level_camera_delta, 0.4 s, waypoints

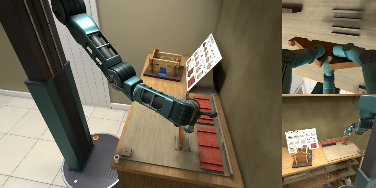R 179 553 491, 6 94 34, -64 30 -71, 16, tips 0 -17 152, 14 8 152, -14 8 150. Base. Camera 704, 0 62 78, 100 0 0

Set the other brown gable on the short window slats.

R500493500499500500486t500502499i496497498m507497497 B500500500
